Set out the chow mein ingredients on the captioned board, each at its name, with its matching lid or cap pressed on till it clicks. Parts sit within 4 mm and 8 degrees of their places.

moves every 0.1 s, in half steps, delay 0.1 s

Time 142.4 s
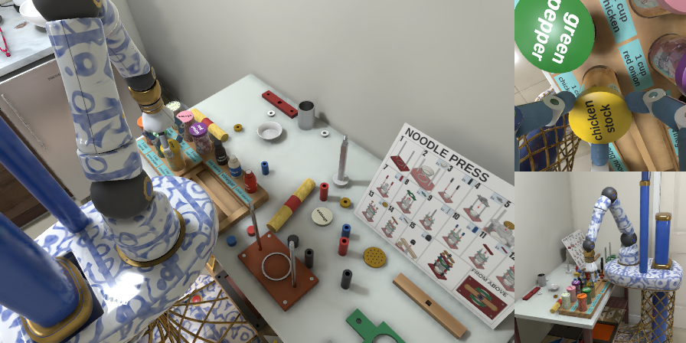C550 R413692441500600500596500473052t500465646i530517645m471517645e419561397

R500482500t500499500i501501500m499501500
R500466500t500498500i502501500m498501500
R500452500t500496500i503502500m497501500
R500450500t500501501i499500501m501500501
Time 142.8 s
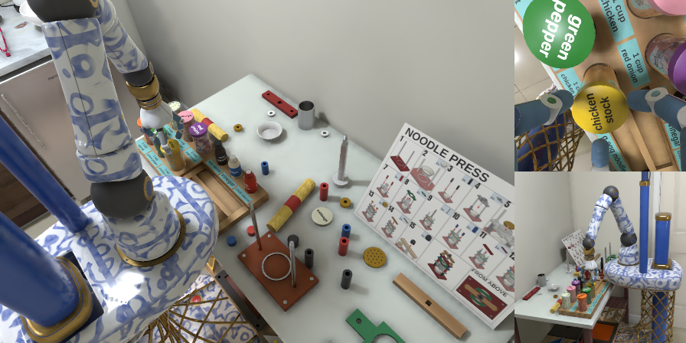C550 R413687441500600500596500473056t500464646i532518645m469518646e419559394

Rt500508501i494496501m506496501
R500496500t500511500i491495501m509495501
R500506500t500503499i496498499m504498499
Rt500510497i487493496m513493496
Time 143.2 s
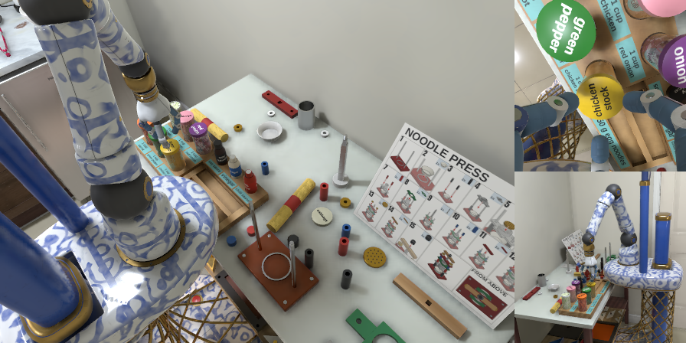C550 R413683441500600500596500473044t500471647i526515646m474515647e419557389

Rt500502500i498499500m502499500
Rt500507499i493496498m508495498
Rt500498501i503502502m497502502
Rt500498501 B495502500
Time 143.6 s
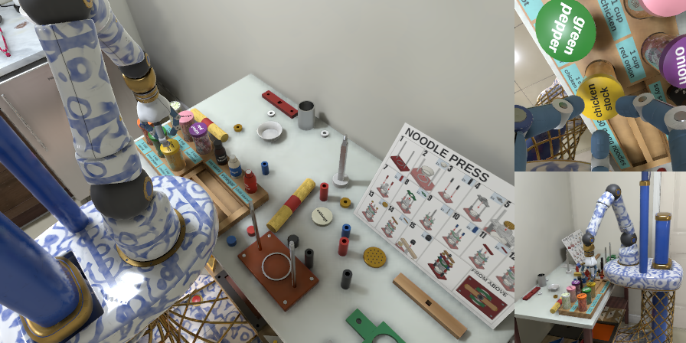C550 R413683441500600500596500473031t500476645i520512645m481511645e419557389

B486506500
B475511500
B467514501
Rm499500500 B461516501
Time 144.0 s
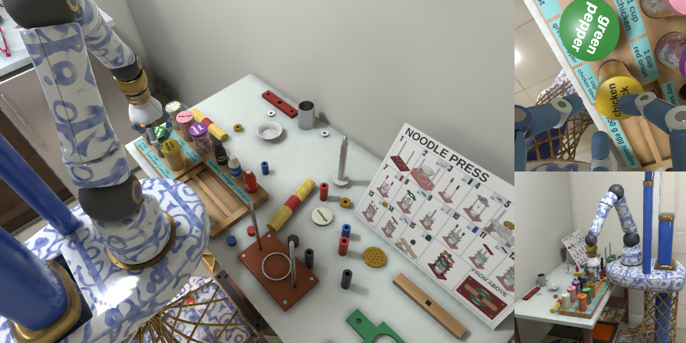C550 R406683439500600500596500473037t500473646i523514646m477513646e414557388

B459517501
B459517500
B463515500
B469513500
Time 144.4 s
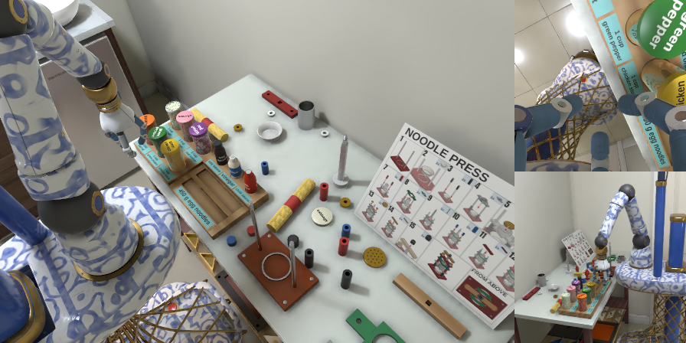C550 R388683434500600500596500473038t500473646i523514646m477513646e396557383

B478510501
B488506501
hold
hold
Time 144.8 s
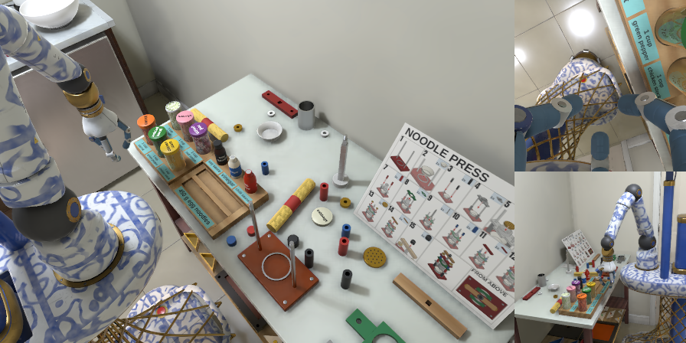C550 R379683431500600500596500473038t500473646i523514646m477513646e386557380

hold
hold
R518494493500498500500
R542492486500496500500
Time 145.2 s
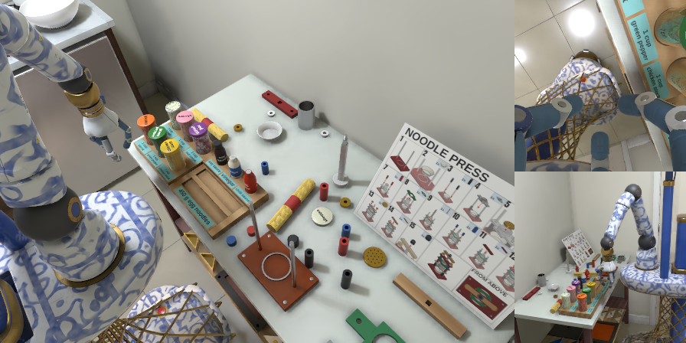C550 R379683431500600500596500473038t500473646i523514646m477513646e386557380

R568500475500492500500
R588514469500490500500
R599522466500490500500
R603526464500490498500
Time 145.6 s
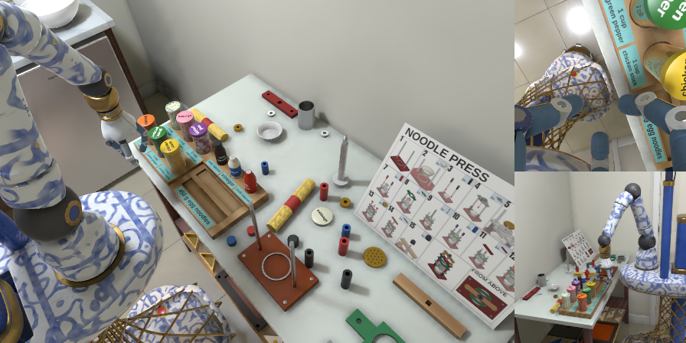C550 R395684426499600500598501479038t500473646i523514646m477513646e390556377

R602528460498490498500
R601530456498490498500
R596530451500488498500
R593530444500488498500
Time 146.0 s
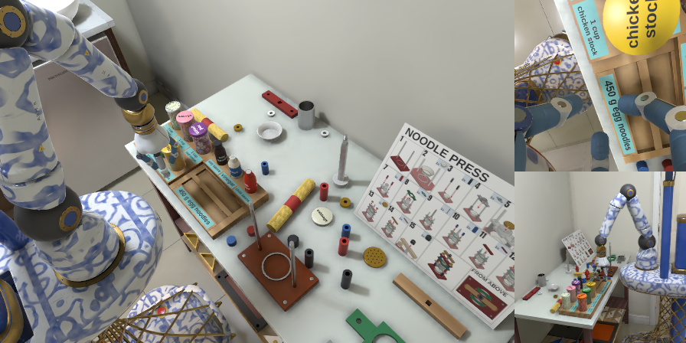C550 R416690418500600500599500486038t500473646i523514646m477513646e399558378

R589530437498490498500
R584530430498490500500
R579530423498488500500
R574530417498488498500
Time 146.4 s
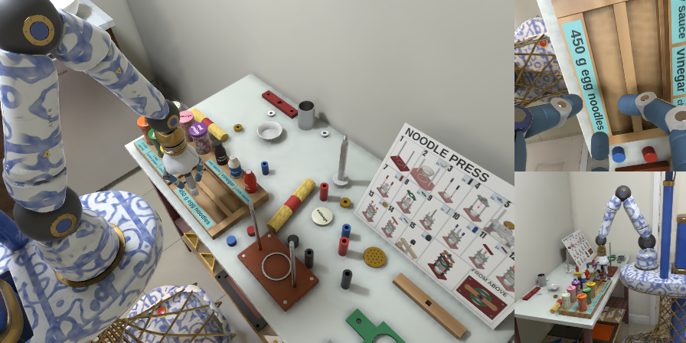C550 R435697405499600500600501494038t500473646i523514646m477513646e410560378

R566530418498490498500
R563528415500490498500
R563530415500488500500
R558532420498490500500
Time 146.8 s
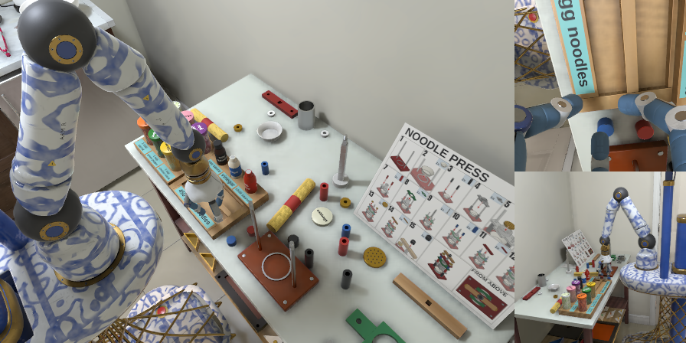C550 R449703387500600501600500502038t500473646i523514646m477513646e424564372

R546532438498492498500
R531526458498494498500
R517514477
hold
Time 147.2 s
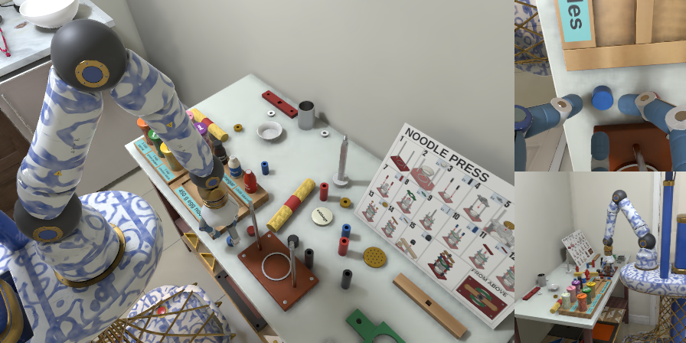C550 R458709376500600500600500508038t500473646i523514646m477513646e435568365

R500500500
hold
R500502500
R502514502
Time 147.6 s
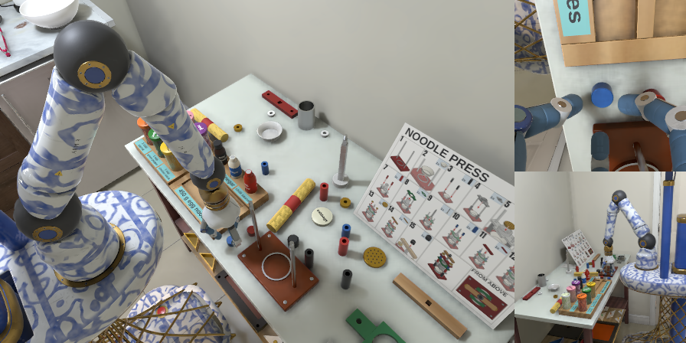C550 R458709375500600500600500508038t500473646i523514646m477513646e435569365

R501528504
R499534504
R500532502
R500528500
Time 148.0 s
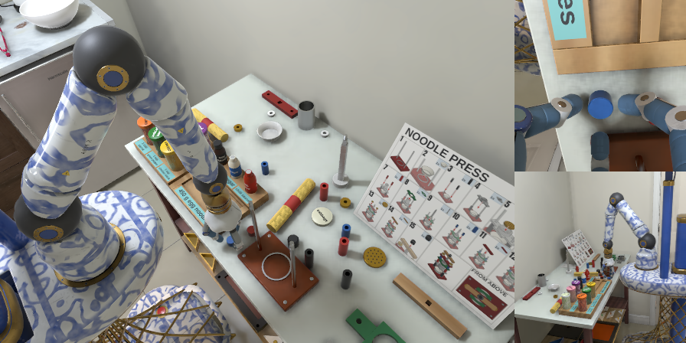C550 R458715376500600500600500508038t500473646i523514646m477513646e439573367

R500522500t500502500i499499500m502499500
R500514500t500508500i494496500m507496500
R500506500t500512500i491494500m510494500
R500502500t500512500i490494500m510494500
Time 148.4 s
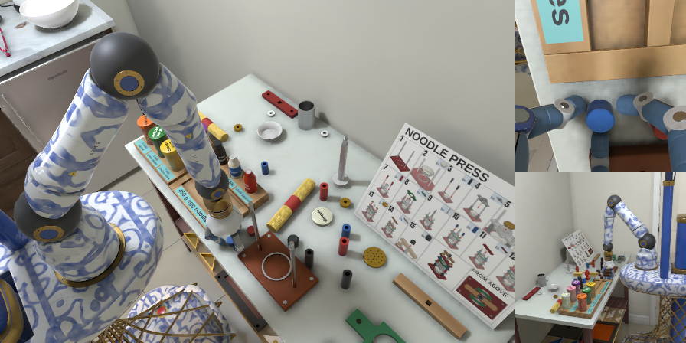C550 R458719376500600500600500508030t500477646i521512646m480511647e443576369

Rt500505500
Rt500508496i489494494m511494494
Rt500517489i478487484m522488484
R500500500t500524484i470483477m530484476
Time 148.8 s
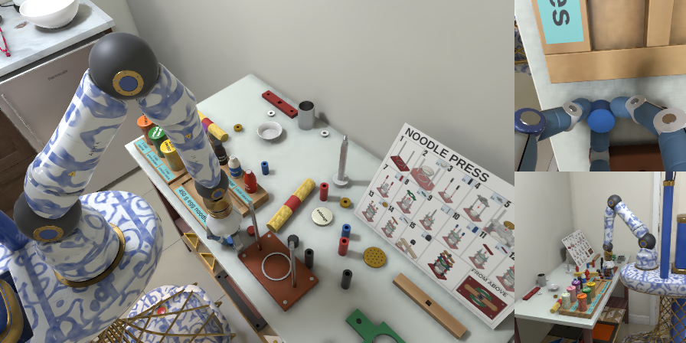C550 R458719376500600500600500508020t500482647i516509647m484508647e443576369

R501480504i472484479m529484478
R500456512t500522487m528484480
R501434533
R503424556
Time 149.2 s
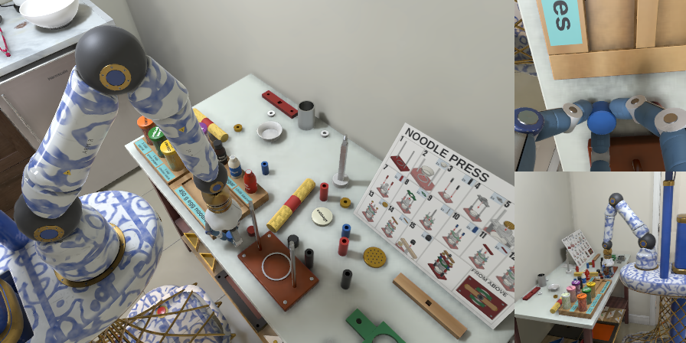C550 R459713378500600500600500508018t500484645i516509646m485509646e440573369

R502426576
R502430588
R504438597e460482514
R504446599
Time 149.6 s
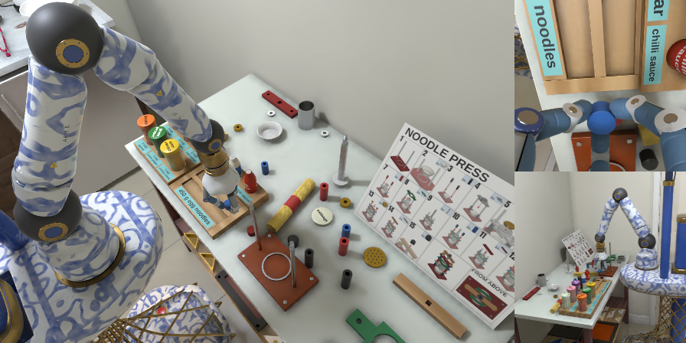C550 R459698394501600499600500508018t500484645i516509646m485508646e426565371

R505448601502500500500
R505452603
R504460597
R504470591
